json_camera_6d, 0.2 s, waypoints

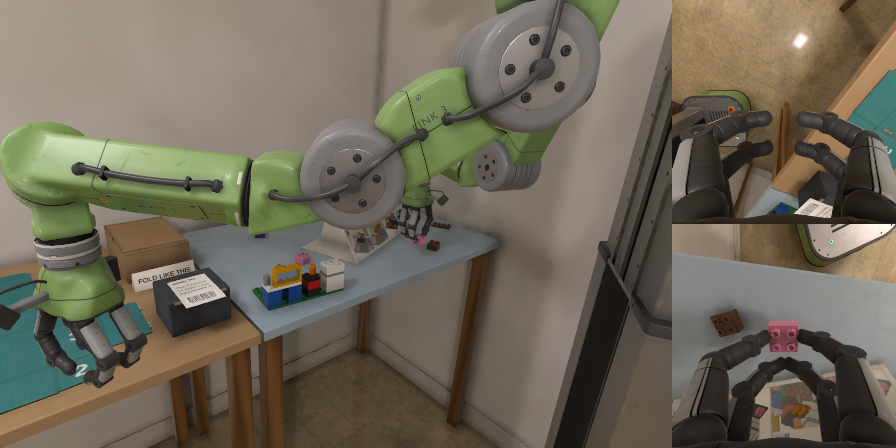R 225 32 1146, -3 94 33, -69 22 -69, 25, tips 18 -20 146, 18 20 146, -18 5 146, -18 -4 146. L -296 180 490, -2 94 33, -91 -16 38, 23, tips 19 19 130, 18 -20 130, -18 -19 131, -18 19 131. Base. Camera 467, 3 -94 -34
{"right": {"position": [0.225, 0.032, 1.146], "rotation": [0.725, 0.252, -0.640, -0.688, 0.222, -0.691], "gripper": 0.025, "thumb": [0.018, -0.020, 0.146], "index": [0.018, 0.020, 0.146], "middle": [-0.018, 0.005, 0.146], "ring": [-0.018, -0.004, 0.146]}, "left": {"position": [-0.296, 0.180, 0.490], "rotation": [-0.413, 0.294, -0.862, -0.911, -0.157, 0.382], "gripper": 0.023, "thumb": [0.019, 0.019, 0.130], "index": [0.018, -0.020, 0.130], "middle": [-0.018, -0.019, 0.131], "ring": [-0.018, 0.019, 0.131]}, "base": [0.000, 0.000, 0.000]}

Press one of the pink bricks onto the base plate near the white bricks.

{"right": {"position": [0.222, 0.033, 1.144], "rotation": [0.725, 0.252, -0.641, -0.688, 0.221, -0.691], "gripper": 0.010, "thumb": [0.018, 0.007, 0.132], "index": [0.018, -0.018, 0.124], "middle": [-0.018, -0.030, 0.118], "ring": [-0.018, 0.034, 0.117]}, "left": {"position": [-0.296, 0.180, 0.490], "rotation": [-0.413, 0.296, -0.862, -0.911, -0.158, 0.382], "gripper": 0.023, "thumb": [0.019, 0.019, 0.130], "index": [0.018, -0.019, 0.130], "middle": [-0.018, -0.019, 0.130], "ring": [-0.018, 0.019, 0.130]}, "base": [0.000, 0.000, 0.000]}
